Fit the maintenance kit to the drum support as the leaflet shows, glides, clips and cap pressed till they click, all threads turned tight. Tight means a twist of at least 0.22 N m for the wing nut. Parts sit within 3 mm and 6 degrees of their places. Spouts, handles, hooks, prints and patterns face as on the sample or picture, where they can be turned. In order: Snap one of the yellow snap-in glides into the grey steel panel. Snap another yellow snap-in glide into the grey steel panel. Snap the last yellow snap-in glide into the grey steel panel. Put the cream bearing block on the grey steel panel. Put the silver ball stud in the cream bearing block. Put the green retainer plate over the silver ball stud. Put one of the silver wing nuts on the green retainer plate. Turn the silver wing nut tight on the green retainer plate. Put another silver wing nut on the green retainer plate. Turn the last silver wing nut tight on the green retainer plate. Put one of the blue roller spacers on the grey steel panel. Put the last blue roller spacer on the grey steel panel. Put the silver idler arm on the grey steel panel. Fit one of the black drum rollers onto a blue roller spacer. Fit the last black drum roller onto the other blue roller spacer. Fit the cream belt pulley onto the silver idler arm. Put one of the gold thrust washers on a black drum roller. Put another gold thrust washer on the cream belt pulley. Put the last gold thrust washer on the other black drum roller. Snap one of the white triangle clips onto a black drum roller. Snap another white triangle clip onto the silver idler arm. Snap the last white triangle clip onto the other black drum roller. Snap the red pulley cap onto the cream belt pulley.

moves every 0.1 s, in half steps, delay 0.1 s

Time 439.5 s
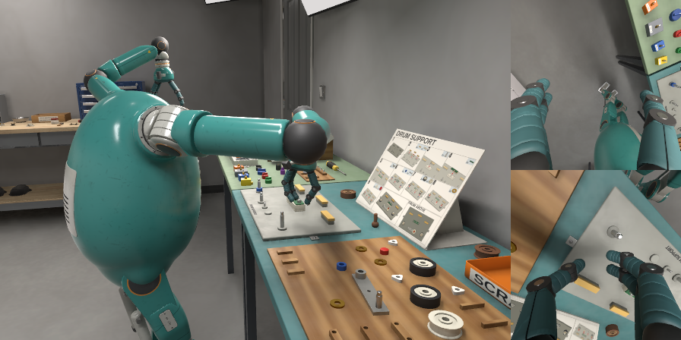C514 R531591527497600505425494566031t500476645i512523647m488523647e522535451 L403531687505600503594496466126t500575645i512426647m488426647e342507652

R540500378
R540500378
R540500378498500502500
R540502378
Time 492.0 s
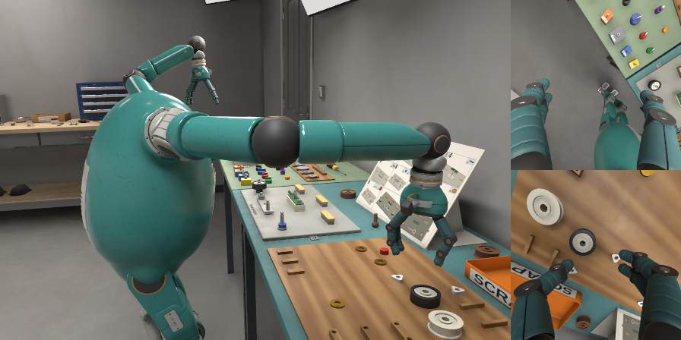C514 R582594439498600502428497569066t500458645i512541647m488541647e509532428 L442531689506600502586496450126t500575645i512426647m488426647e376508666

R507548485
R502528498
R500512502
R500504502
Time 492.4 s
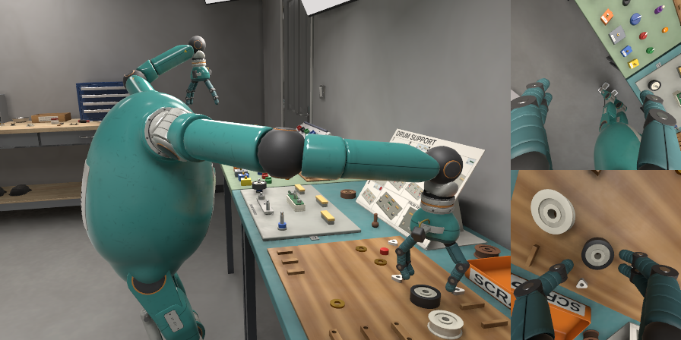C514 R584604434498600501427498569066t500458645i512541647m488541647e511537430 L442531689506600502586496450126t500575645i512426647m488426647e376508666

hold
hold
hold
R498516500
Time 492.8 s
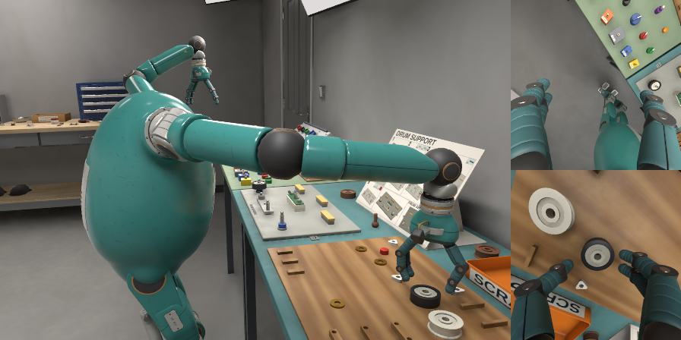C514 R584604434499600501427498569066t500458645i512541647m488541647e511537430 L442531689506600502586496450126t500575645i512426647m488426647e376508666

R498532500
R498536500e500508502
R500528500
R498522498
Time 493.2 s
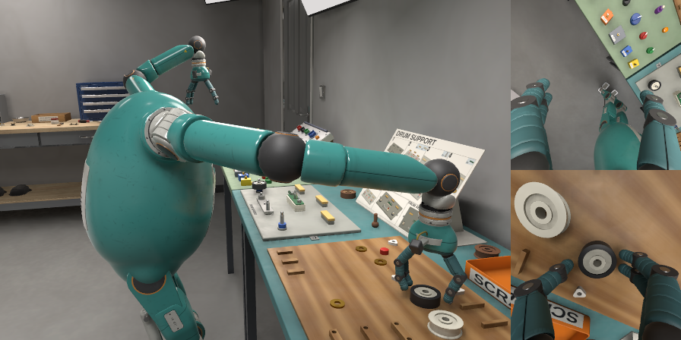C514 R584610434498600501427498569066t500458645i512541647m488541647e511539430 L442531689505600502586496450126t500575645i512426647m488426647e376508666

R498518500
R500510500
hold
hold
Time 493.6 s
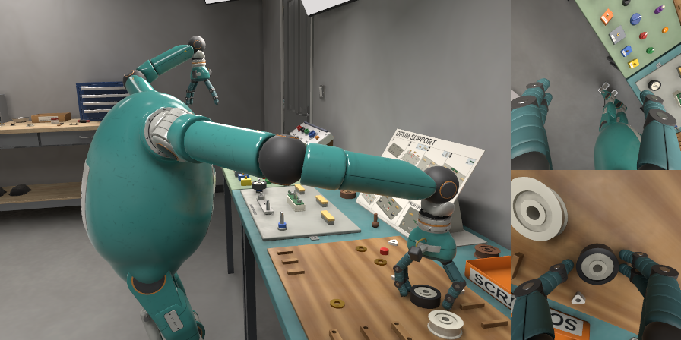C514 R584613434499600501427498569066t500458645i512541647m488541647e511540430 L442531689506600502586496450126t500575645i512426647m488426647e376508666

Rt500504500i500496500m500496500
Rt500512500i500488500m500488500
hold
Rt500506499i500496499m500496499
Rt500515496i500489497m500489497
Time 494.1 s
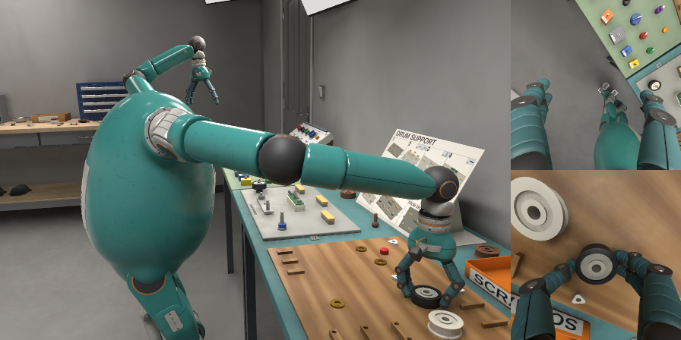C514 R584613434499600501427499569052t500465646i512534647m488534647e511540430 L442531689506600502586496450126t500575645i512426647m488426647e376508666

Rt500526492i500482495m500482495
Rt500528491i500479495m500480495
Rt500528491i500478495m500479495
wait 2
R500486500
R500470500
R500446500
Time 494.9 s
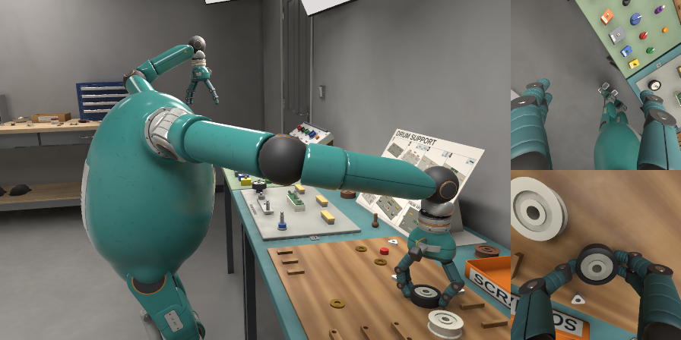C514 R584613434498600501427498569049t500467645i512533646m488533646e511540430 L442531689505600502586496450126t500575645i512426647m488426647e376508666

R496428504
R482416528500496500500
R463420555500492502500
R445448581500492502500
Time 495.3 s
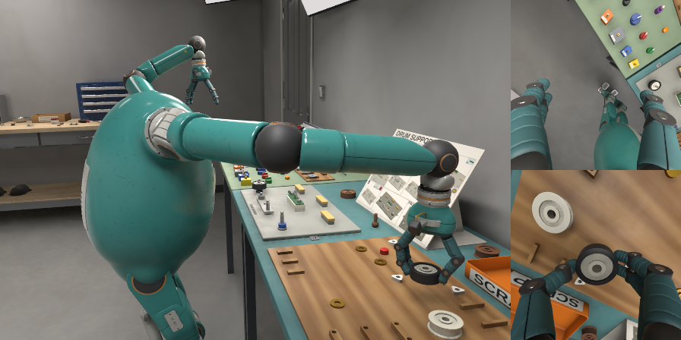C514 R582598436499600501427499568049t500467645i512533646m488533646e509533428 L442531689506600502586496450126t500575645i512426647m488426647e376508666

R432480598500492500500
R427498607502492500500 L500500500
R427500607502494502500
R427502609502494502500
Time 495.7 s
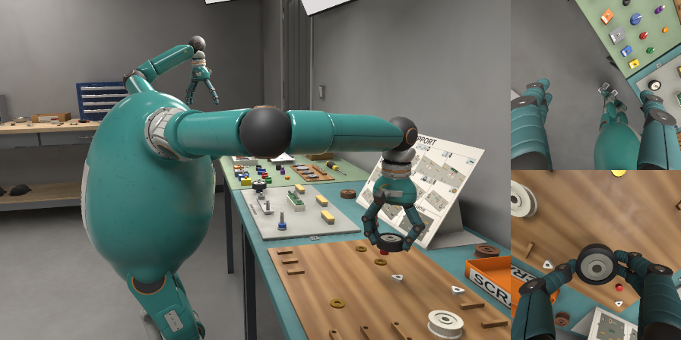C514 R569592456499600500423499563049t500467645i512533646m488533646e503526423 L442531689505600502586496450126t500575645i512426647m488426647e376508666

R427500611502492502500
R427500609502492502500
R429500608500492502500
R427500607500492502500e537516529
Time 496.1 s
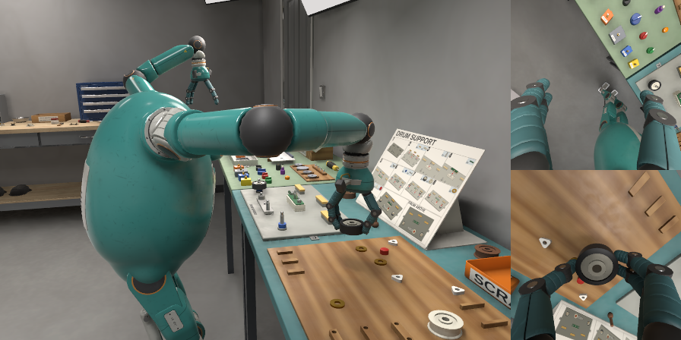C514 R554592479499600501419499559049t500467645i512533646m488533646e504526424 L442531689505600502586496450126t500575645i512426647m488426647e376508666

R429500606502492500500
R427500607502492500500
R427500607500492502500
R429500606500492502500
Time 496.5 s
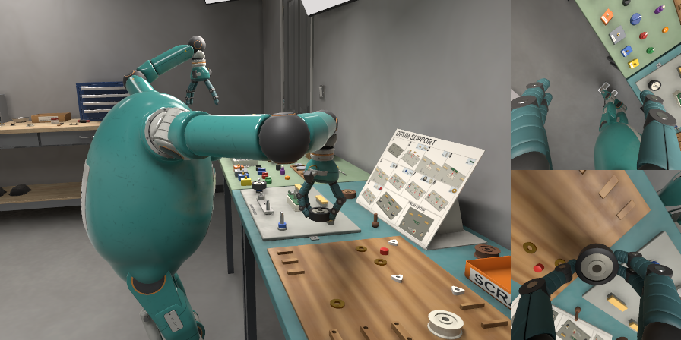C514 R538592502499600500416499554049t500467645i512533646m488533646e513531432 L442531689505600502586496450126t500575645i512426647m488426647e376508666

R431500604500492502500
R436504594500494500500
R445508581502494500500
R462518553e523518556
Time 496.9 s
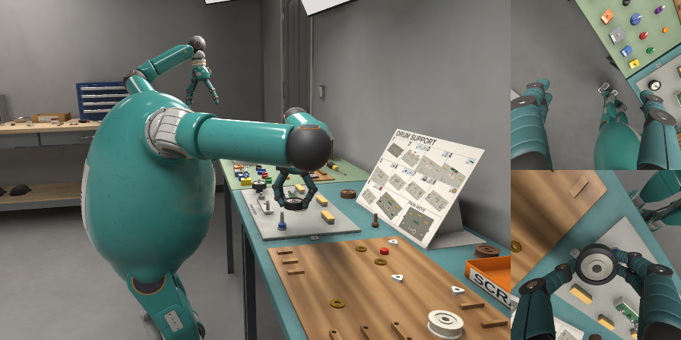C514 R524592525499600500413499549049t500467645i512533646m488533646e526539450 L442531689505600502586496450126t500575645i512426647m488426647e376508666

R482524528500498502500
R495518510
hold
hold
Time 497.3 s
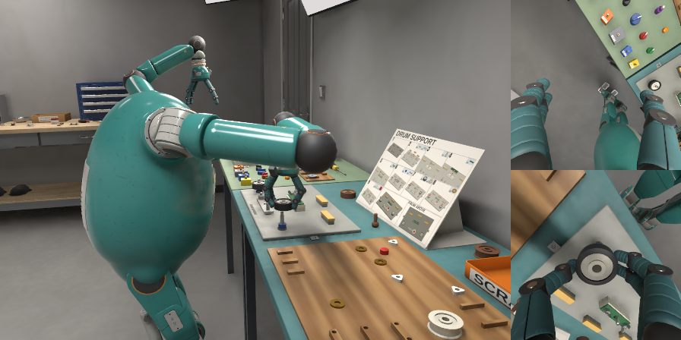C514 R519596533498600500412499548049t500467645i512533646m488533646e530543459 L442531689506600502586496450126t500575645i512426647m488426647e376508666

hold
hold
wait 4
R498502500
R496506500
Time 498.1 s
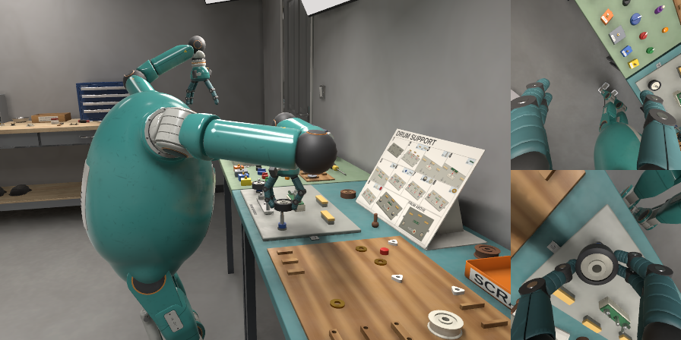C514 R519596532498600500412498548049t500467645i512533646m488533646e529543458 L442531689506600502586496450126t500575645i512426647m488426647e376508666

R494508501500500498500
R494508501
R494510501
R498510500
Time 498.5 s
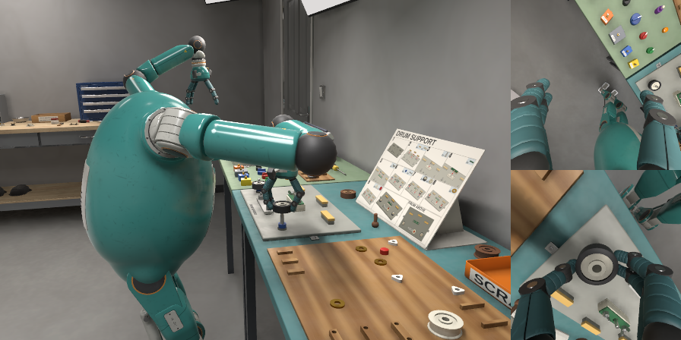C514 R517598533499600500412499548049t500467645i512533646m488533646e530544459 L442531689506600502586496450126t500575645i512426647m488426647e376508666

R500510500
R500512500
R500512500
R500510500
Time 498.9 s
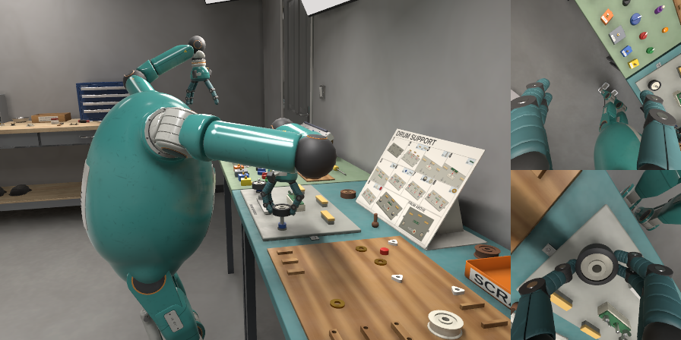C514 R517601533499600500412499548049t500467645i512533646m488533646e529545459 L442531689506600502586496450126t500575645i512426647m488426647e376508666

R500510500
R500512500
R500514500
R500512500
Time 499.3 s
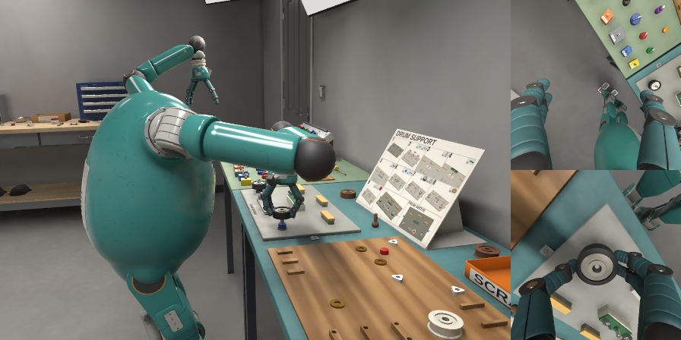C514 R517603533499600500412499548049t500467645i512533646m488533646e529547459 L442531689506600502586496450126t500575645i512426647m488426647e376508666

R500512500
R500510500
R500510500
R500510500
